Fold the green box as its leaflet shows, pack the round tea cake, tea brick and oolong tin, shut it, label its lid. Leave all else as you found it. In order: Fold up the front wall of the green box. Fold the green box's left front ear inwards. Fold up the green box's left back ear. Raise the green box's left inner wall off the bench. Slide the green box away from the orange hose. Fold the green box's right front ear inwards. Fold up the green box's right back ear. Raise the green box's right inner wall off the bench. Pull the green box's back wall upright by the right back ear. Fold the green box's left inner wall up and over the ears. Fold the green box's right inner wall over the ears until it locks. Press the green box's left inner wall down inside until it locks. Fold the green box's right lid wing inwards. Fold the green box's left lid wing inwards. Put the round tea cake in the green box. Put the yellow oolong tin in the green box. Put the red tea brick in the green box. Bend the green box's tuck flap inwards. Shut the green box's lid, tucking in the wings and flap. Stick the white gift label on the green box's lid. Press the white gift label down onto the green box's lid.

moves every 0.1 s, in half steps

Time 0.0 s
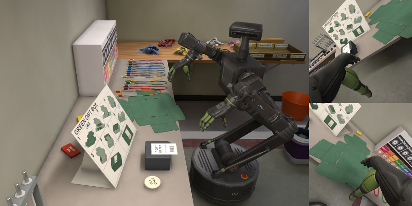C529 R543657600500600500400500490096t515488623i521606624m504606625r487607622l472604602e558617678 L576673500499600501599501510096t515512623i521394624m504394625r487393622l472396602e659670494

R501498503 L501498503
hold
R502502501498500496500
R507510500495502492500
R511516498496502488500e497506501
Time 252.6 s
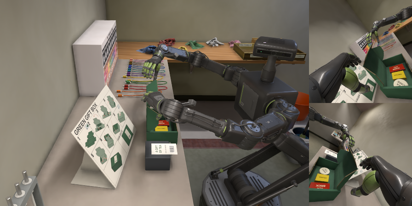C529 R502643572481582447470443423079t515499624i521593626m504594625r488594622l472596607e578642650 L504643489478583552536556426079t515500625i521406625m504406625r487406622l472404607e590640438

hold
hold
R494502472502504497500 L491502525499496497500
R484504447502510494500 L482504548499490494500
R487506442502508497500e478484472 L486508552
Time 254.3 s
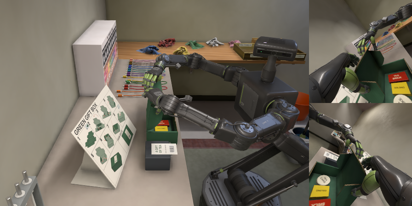C529 R504651548481581445472442424081t515498624i521595625m504594625r488594622l472596607e571643643 L505650512477581553533558426081t515502624i521405625m504406625r487406622l472404607e587645441

R540520500495480511500t501503500 L543520503505520510500t501497500
R540522500495480511500t500503500i500498500m500499500r500495500l500495502 L541522502502520511500i500501501e511528483
R540524500498480511500t500507501i500496501m500498500 L538524503501520510500i501502501e509522489
R539526499499480509500 L538528503501522510500e507530493
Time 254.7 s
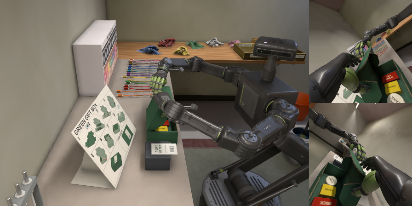C529 R513655548482578440488438422079t515499624i520595625m504593625r488591621l472592608e574650646 L513654512478578558518562423081t515501624i521405625m504406625r487406622l472404607e590651437

R536528499499478509500t500504501i501497501 L537530505499522509500e503540499
R533532497502478508500t500502500i501498500 L534532503497520508500t501496501e503532499
R531532496505482508500t500502500 L531532503497518508500i500502500
R530534498503486507500t500504500i500498500 L531534503497516505500
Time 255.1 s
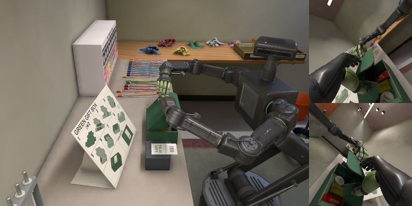C529 R519660548486577438502438422078t515500625i521593626m504592625r488589622l472591609e575655648 L520660513481577561504562422081t515502624i522406626m504406625r487406622l472404607e592658436

R530536498504490505500 L530534505495512504500
R530536498503494502500t501503500i499499500m500501500 L528536504t501495501
R527532498504498500500t502501500i499500500e511504512 L527532503497502501500
R515520498e506500506 L519520500i499501500
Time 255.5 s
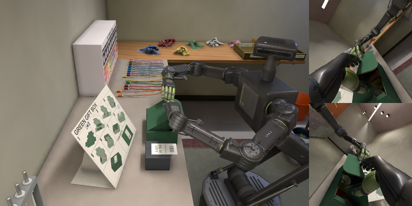C529 R526669548488578439509440421078t514500624i521593625m504593625r488589622l472591609e577658650 L526668514484578560496560420079t514501624i522407625m504406625r487406622l472404607e595662433

R506506499t503500501e500500500
R503500499500500500500t502500501i499501500e498496499
Re498496499 L502498501
Rt501504500 Li499500500
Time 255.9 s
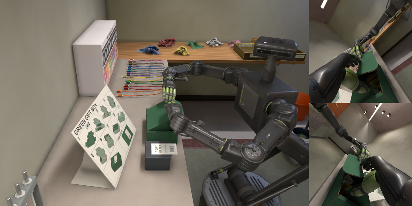C529 R527670548488579440509440420081t515498625i521594625m504593625r488589622l472591609e577658650 L527669514484579560496560420078t514500625i521407625m504406625r487406622l472404607e595663433

Rt501508501i500498501m500499500 Lt502496500i499500500
R502498511502498501500t501508501i500497501 L503498488499502502500i500499500
R509498539502492504500i500496501 L507496462498508503500t502497500
R505478553501490506500i500494500m500499500 L503476447498510503500i501501500
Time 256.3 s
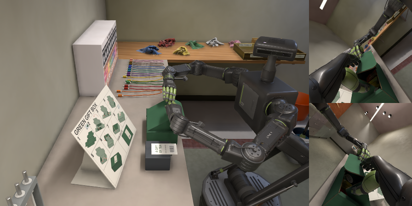C529 R528670552488579440512441420075t515503625i521594626m503593625r488589622l472591609e579658652 L528669510484579559493559420077t516498625i521405625m504406625r487406622l472404607e596663432

R489440543t500503500i500496500 L487440456t501500500e490464505
R476410527t499495499i500503499m500501500r500505500l500505498 L477412473502502501500t499502500e478448517
R476402516498500499500t499494499 L477400483502498501500t499503500
R487434506 L488434493
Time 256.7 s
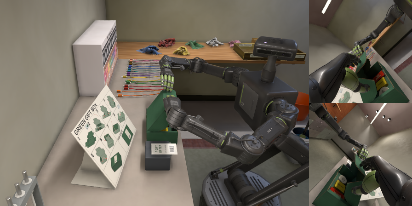C529 R523653559489579439514441421076t515502625i521593625m504593625r488593622l472594607e577652651 L524653503485578560491560420077t516499625i521407625m504406625r487406622l472404607e592653435

R499476502 L499476497
R502496501500502500500
hold
hold
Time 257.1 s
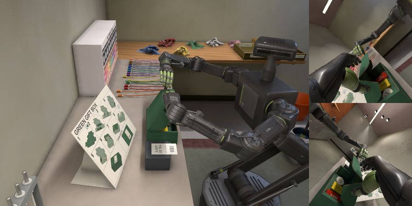C529 R523651559489579439514441421079t515500625i521594625m504594625r488594622l472596607e577651650 L523650503484578560491560420079t515500625i521407625m504406625r487406622l472404607e592652435

R498456499500510496500 L486460500495490497500t500499500i500501500r500503500l500503501
R496418495503522492500 L468426501487482494500t500495500i500503500m500501500
R502426494505530492500 L463442503482478495500t500496500m500503500
R507456493506534490500 L460482503476476497500t500496500i500503500m500502500
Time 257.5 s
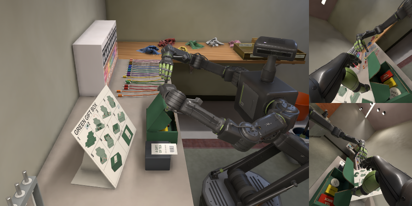C529 R522639558484581443499442419079t515500625i521594625m504594625r488594622l472596607e577645651 L517640502481584552502553415074t515497625i521409625m504407625r487408622l472407608e589643440

R509470489507534488500e519456512 L458500502473474497500t499500500i500501500m500503500
R510474488507534488500 L458502502473474497500
R510476488508534491500 L460502500474474496500t500501500e490456531
R510480488508534491500 L458502502473476497500e487454539
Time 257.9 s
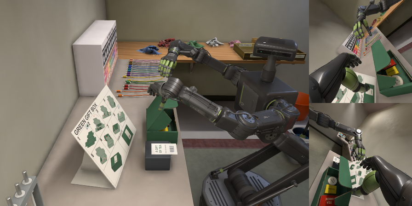C529 R523634556478585453473448419079t515500625i521594625m504594625r488594622l472596607e581635653 L507641502477593530521535409072t515497625i521410625m504410625r487408622l472407608e586633446

R510482488507534488500 L456502503473476497500
R508486484509532486500t500497500i500503500m500503500r500503500l500502499 L457504504473476497500
R505488482510532485500 L458504502473476497500
R504490479510532485500 L458508502474476496500
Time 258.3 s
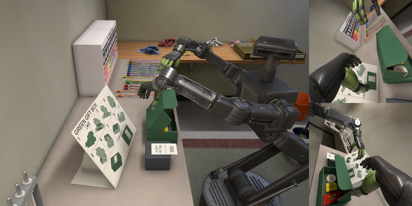C529 R524631554476590465449457425083t515497625i521596625m504596625r488596622l472597606e582626650 L497643502477597506539515409072t515497625i521410625m504410625r487408622l472407608e582625458

R501496477511530483500 L458526502478476493500
R497502475510530480500 L464548501483480489500
R495506471510530480500 L478574498494488484500
R492510469510528480500 L492586497505496484500
